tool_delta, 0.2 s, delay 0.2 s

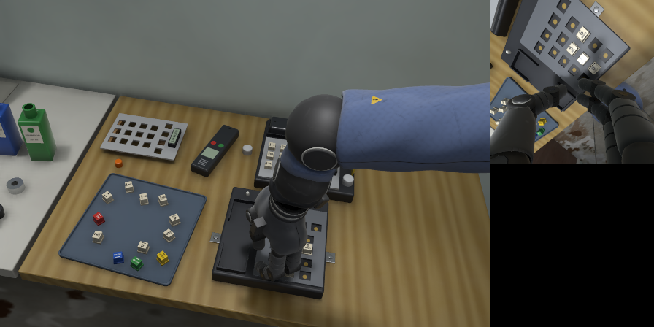R 78 722 492, -10 98 19, 44 22 -87, 17, tips 0 -21 177, 15 19 178, -15 19 179. Base. Camera 806, 4 71 70, 100 -6 0

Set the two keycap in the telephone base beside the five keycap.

R432445513493507537501t500500500i500499500m500500500 B500500500
